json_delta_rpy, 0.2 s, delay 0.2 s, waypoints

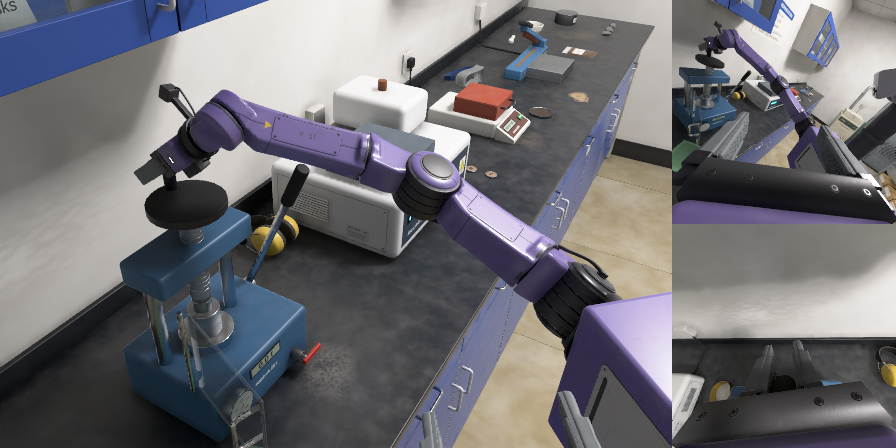R 691 -636 477, 66 -46 -60, -57 -82 0, 26. L 397 83 611, -29 -95 -14, -93 24 27, 94. Camera 592 342 1003, -20 -80 -57, -97 23 1

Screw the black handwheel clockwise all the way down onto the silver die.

{"right": {"position": {"x": -51.7, "y": 1.2, "z": 0.9}, "rotation": {"roll": 0.3, "pitch": -0.2, "yaw": 0.1}, "grip": 0.23}, "left": {"position": {"x": -5.8, "y": -3.3, "z": 2.0}, "rotation": {"roll": 0.1, "pitch": -0.2, "yaw": 0.1}}}
